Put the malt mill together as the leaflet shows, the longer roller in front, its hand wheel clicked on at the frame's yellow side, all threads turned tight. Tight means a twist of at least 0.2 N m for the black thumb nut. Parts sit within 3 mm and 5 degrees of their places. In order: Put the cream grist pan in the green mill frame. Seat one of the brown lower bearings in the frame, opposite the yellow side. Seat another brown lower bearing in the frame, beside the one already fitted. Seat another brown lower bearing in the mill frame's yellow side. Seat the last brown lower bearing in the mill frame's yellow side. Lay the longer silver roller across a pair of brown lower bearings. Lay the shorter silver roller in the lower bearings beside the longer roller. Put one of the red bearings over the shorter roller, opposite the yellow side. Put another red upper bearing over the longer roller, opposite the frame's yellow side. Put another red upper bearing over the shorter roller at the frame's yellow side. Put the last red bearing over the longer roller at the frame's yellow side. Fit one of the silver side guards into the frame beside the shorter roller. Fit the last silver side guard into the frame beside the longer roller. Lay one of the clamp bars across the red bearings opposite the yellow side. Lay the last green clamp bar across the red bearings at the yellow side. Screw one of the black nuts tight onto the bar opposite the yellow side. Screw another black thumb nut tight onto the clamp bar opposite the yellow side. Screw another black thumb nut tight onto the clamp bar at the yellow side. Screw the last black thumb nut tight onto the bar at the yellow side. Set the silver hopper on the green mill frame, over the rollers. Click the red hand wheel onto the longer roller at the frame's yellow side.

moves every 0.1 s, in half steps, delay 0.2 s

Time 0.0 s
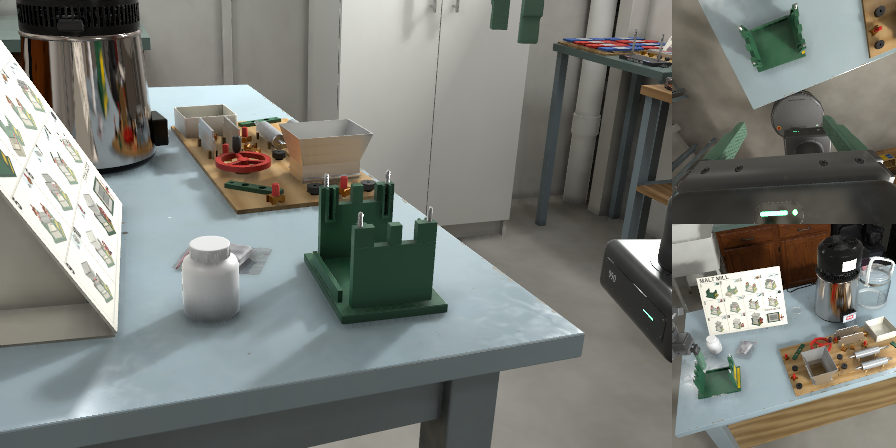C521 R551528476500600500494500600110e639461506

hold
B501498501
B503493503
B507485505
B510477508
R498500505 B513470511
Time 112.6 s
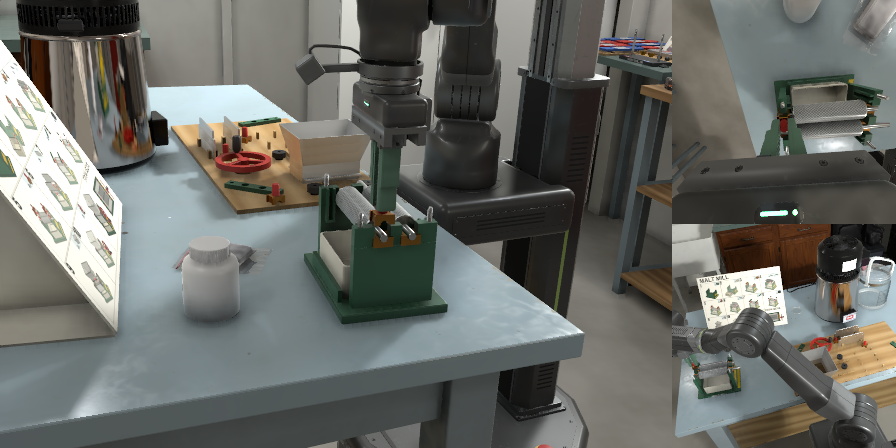C521 R514573452500600500473500596010e549491536

R500500500
hold
R503498505
R500498504
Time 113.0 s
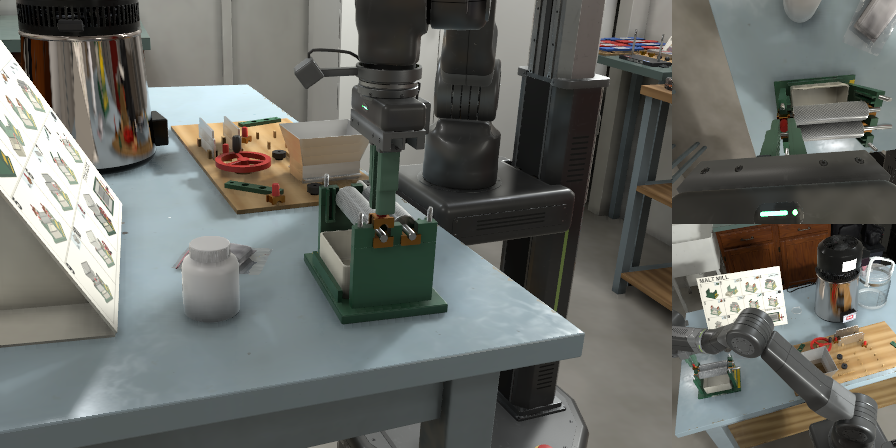C521 R514574452500600500473500596010e548491535

R497498504
R500498500
R503498501
R502500503
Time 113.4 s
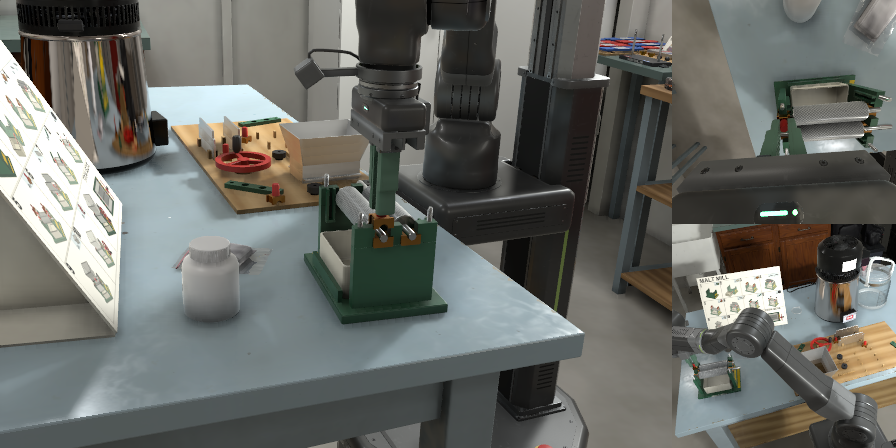C521 R514574452500600499473501596010e548491536

R501500506
hold
R499500503
hold
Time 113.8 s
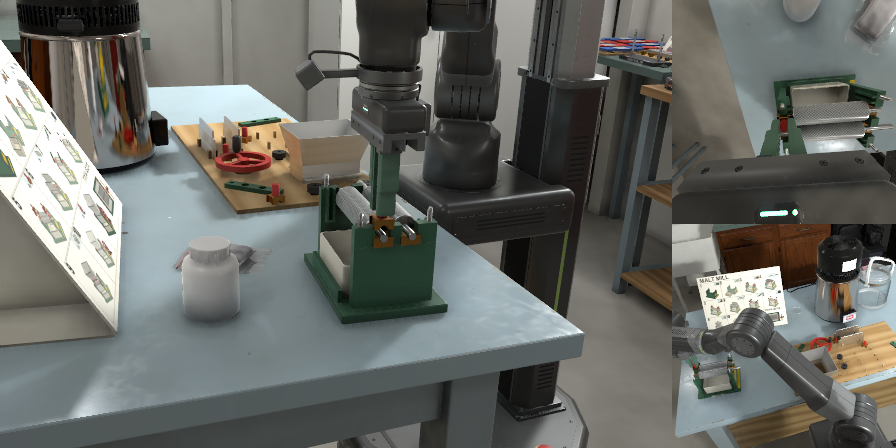C521 R514574452500600499473501596010e548491536

R501502502
R501504502
R501508502
R501508502
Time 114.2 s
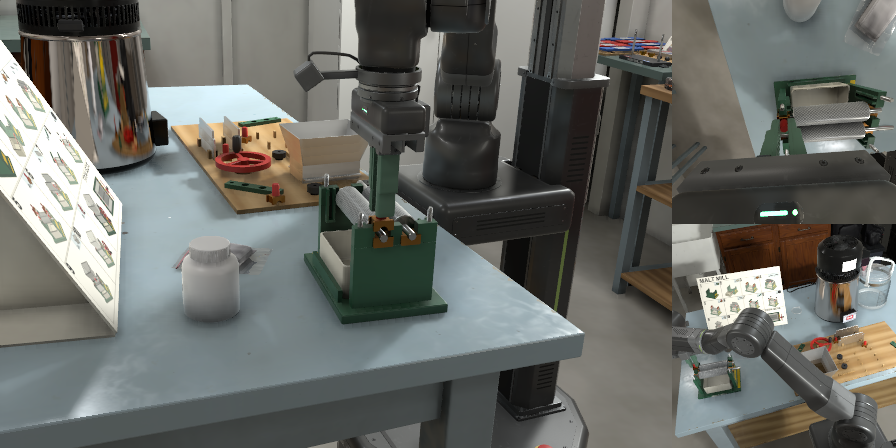C521 R514574452500600499473501596010e548491535

R501506502
R502504503
hold
hold
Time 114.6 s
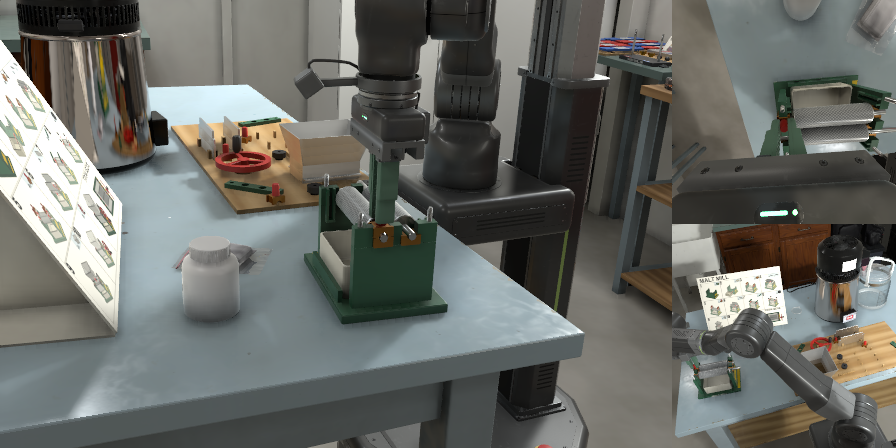C521 R514576452500600500473500596010e548492535

hold
R501500502502500499510
R501500502502500499509
hold
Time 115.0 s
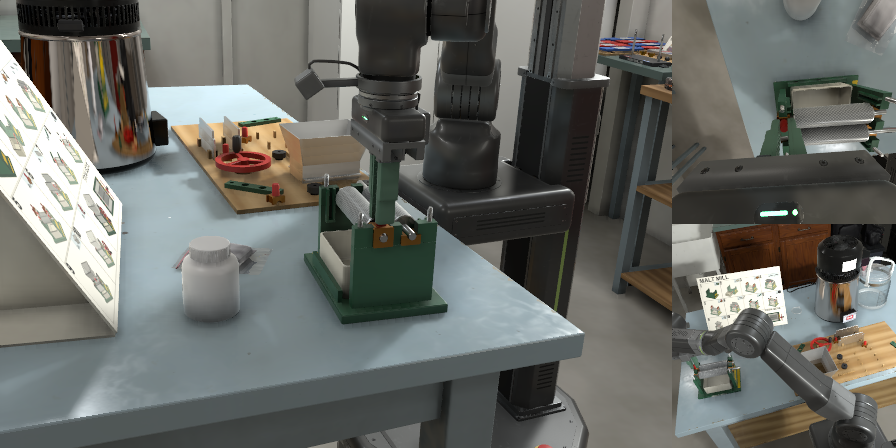C521 R514576452500600500473500596010e548492535

hold
hold
hold
R499490503
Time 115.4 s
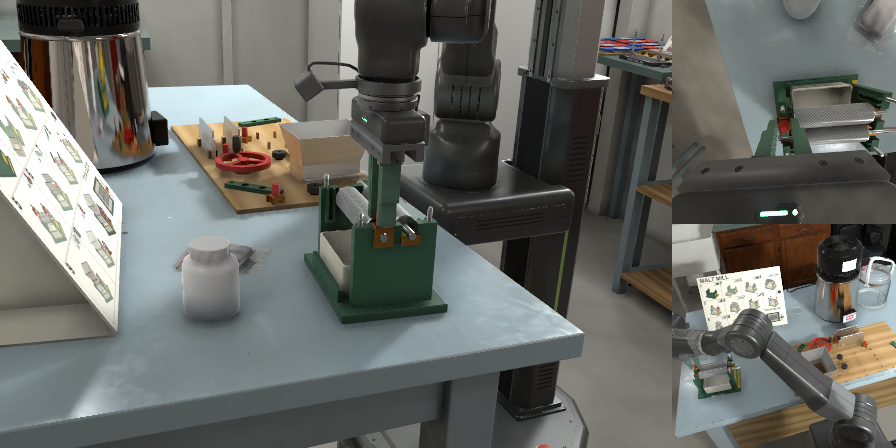C521 R514577452501600500473500596019e548492534

R499474503
R496462514498500501507
R489456534498498501500
R480464557500494500500
R470482581500492500500
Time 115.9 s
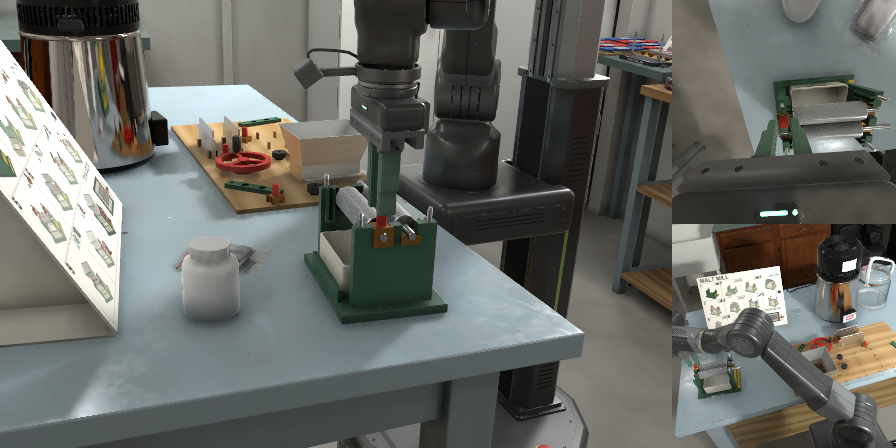C521 R514573453500600500473500596019e548491536

R463498594500490500500
R462504599500490500500
R461508598500490500500
R461508598500488500500
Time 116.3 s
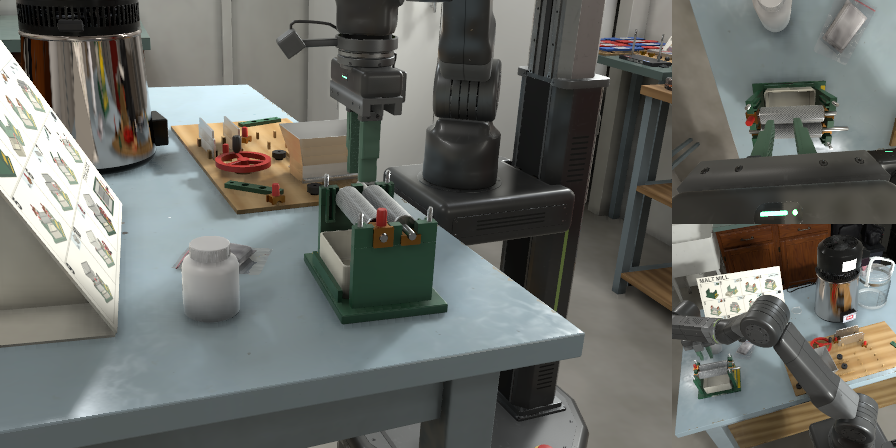C521 R508568469500600499467501594026e547481548

R461506598503488501500
R464506598503488501500
R464508598500486500500
R461508598500486500500
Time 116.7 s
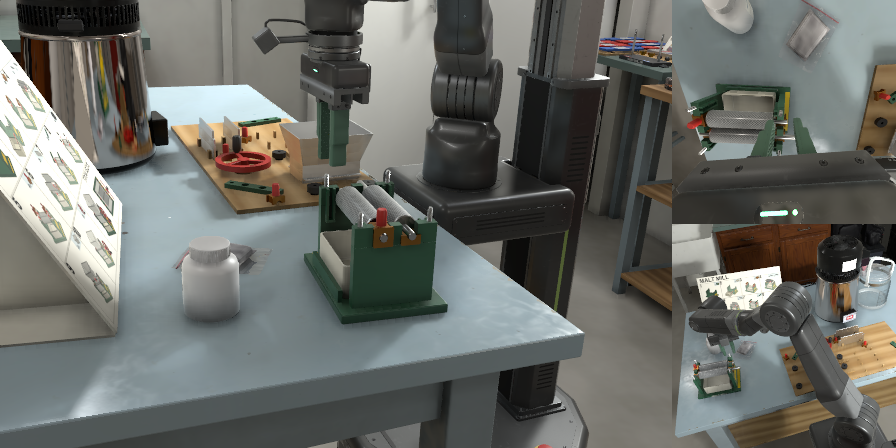C521 R499570490500600500459501591026e545474561

R461508598501488502500
R461508598501488502500
R461510598500488500500
R463514597500488500500
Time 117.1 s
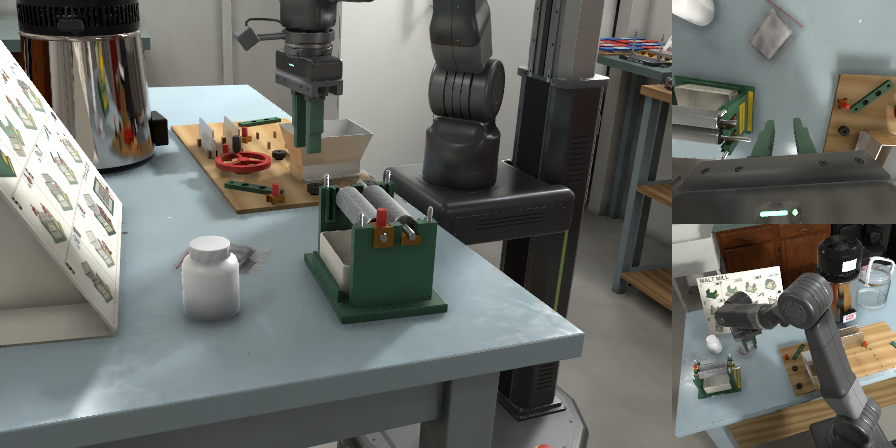C521 R491572510500600500450501587026e544469572

R465524593501490502500
R467538588501490502500
R472554569503492501500
R482566542502494499500
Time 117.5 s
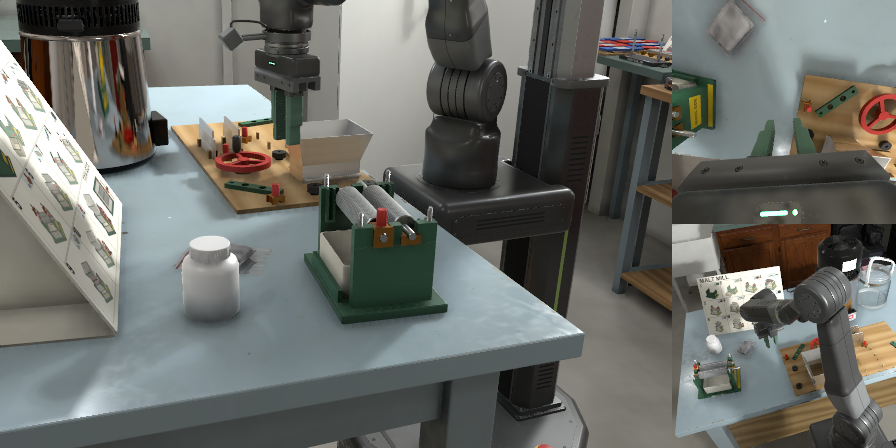C521 R482576531500600499443501582026e542467581

R493562520500494500500
R499544507
R501524502501500502500
hold
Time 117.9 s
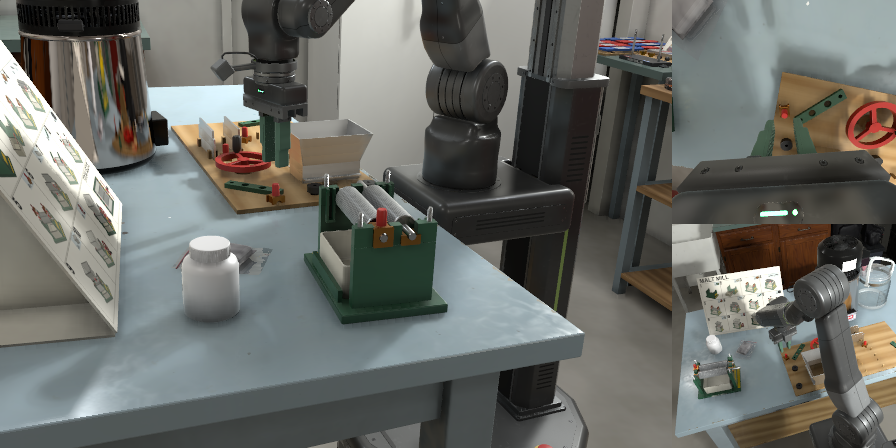C521 R478589541501600500438501579026e536469579

hold
hold
hold
R501514502
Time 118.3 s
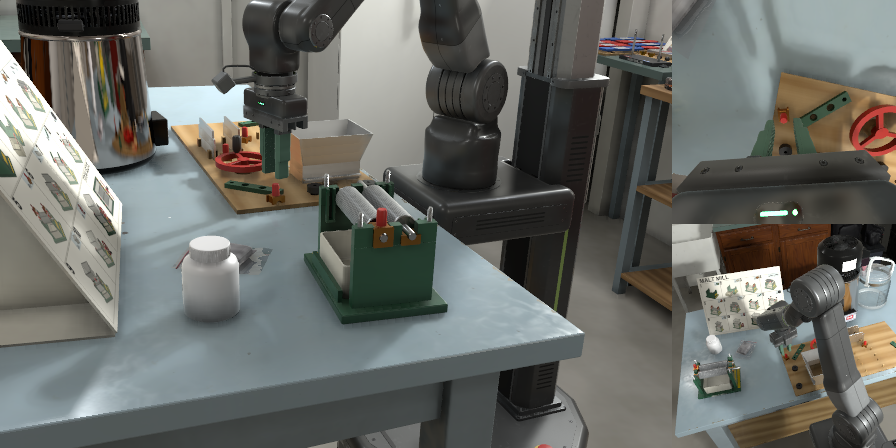C521 R478592541500600500438500579026e534470578

R503528501
R503532501
R501526502
R501516502
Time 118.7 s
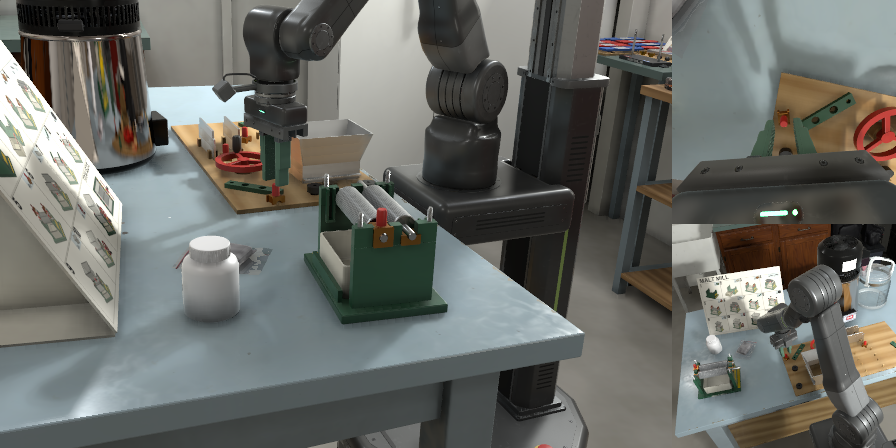C521 R478596541500600500438500579026e533471576

hold
hold
R501498502498500501474
hold
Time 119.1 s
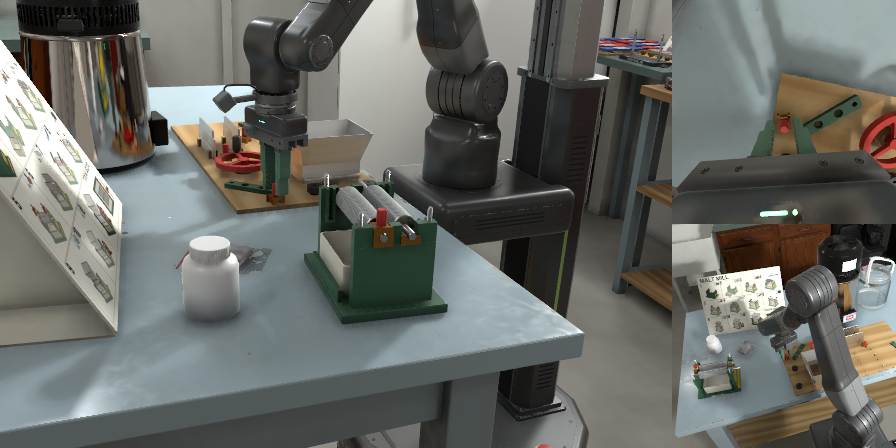C521 R478599541500600500438500579026e531472574

hold
R501500502
hold
hold
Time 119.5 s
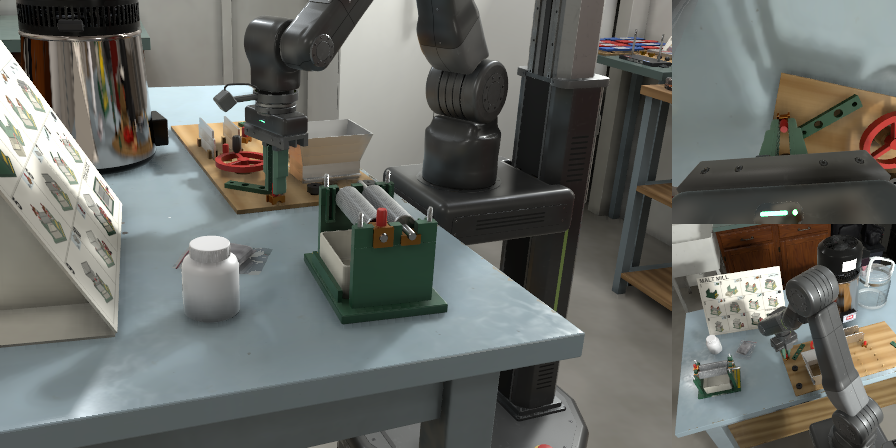C521 R478599541500600500438500579011e531472574

R501496502
R501484502
R503464498500502500500
R509444483500504500500
R518430467500506500500
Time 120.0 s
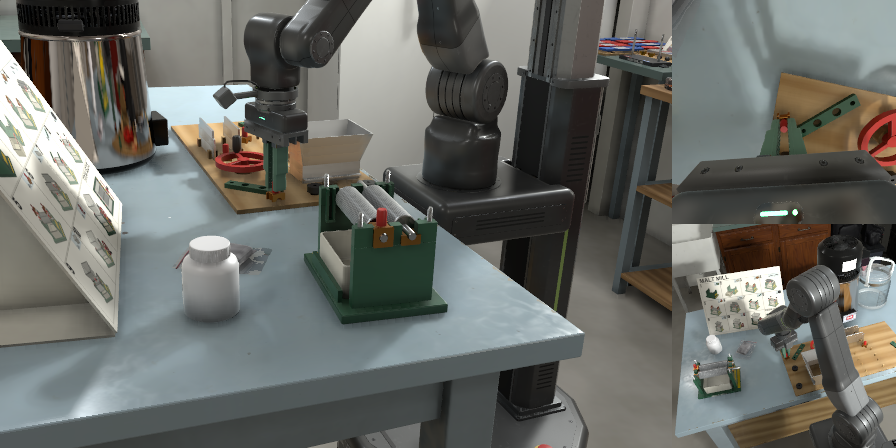C521 R478597541500600500439500579010e532471575

R530432444500508500500
R541442426500510500500
R546456414500512500500
R546464410499512498500
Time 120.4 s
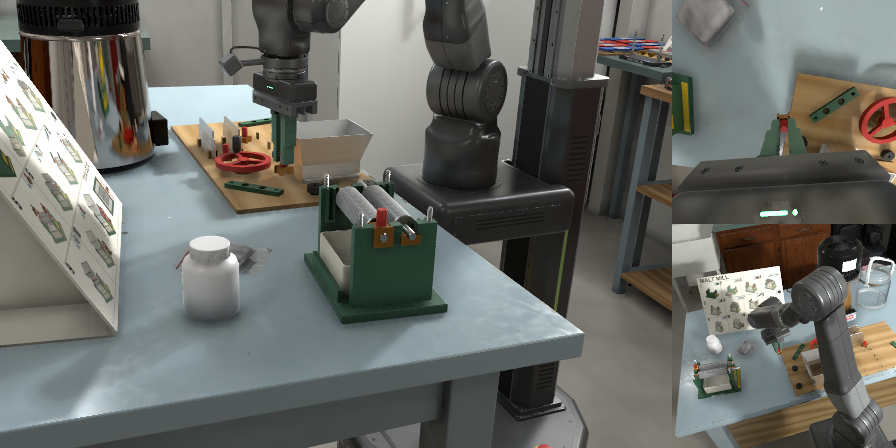C521 R483583532500600500443500582010e539468579

R548470409499512498500
R548472409499512498500
R549470408500512500500
R549470408500512500500
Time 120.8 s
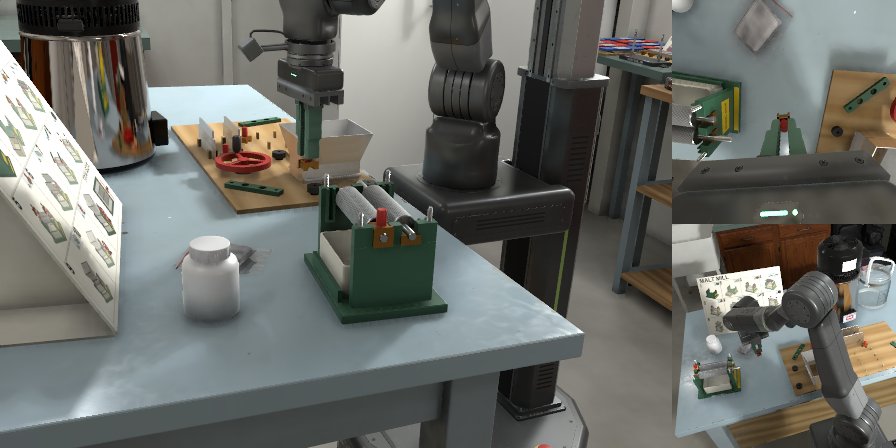C521 R493576512500600500451500587010e544469573

R548472409497512499500
R546472410497512499500
R548470409500512500500
R548470409500512500500
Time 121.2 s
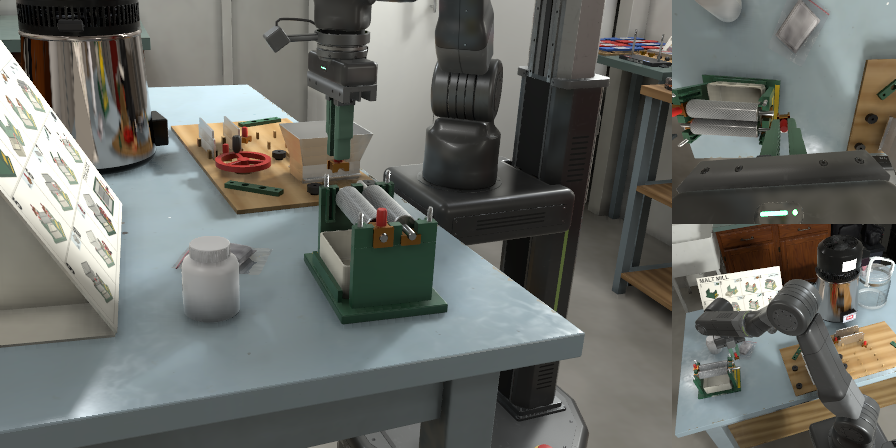C521 R503570492500600500459500591010e547472565

R548472409497512499500
R548472409497512499500
R549476408500510500500
R547488412500508500500
